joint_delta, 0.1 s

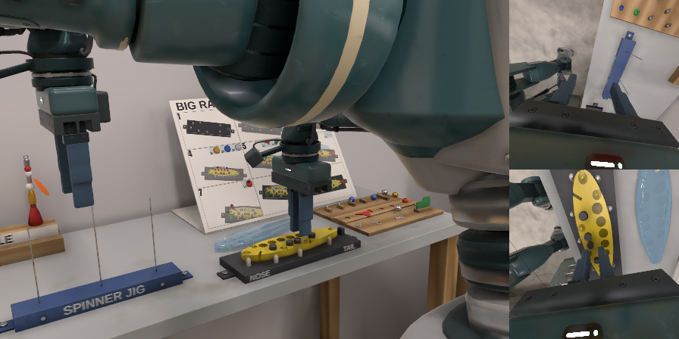R joints 59 25 -78 109 -117 97 -11, 373 -54 56, 0 0 -100, 100 0 0, 16. L joints 120 81 -116 132 -84 89 -40, 323 316 201, 0 0 -100, 100 0 0, 63. Torso joints 429. Base. Camera -233 405 341, 83 -51 -23, -53 -85 -3

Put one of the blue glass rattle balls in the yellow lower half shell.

R509564518507522488445507 B500500500
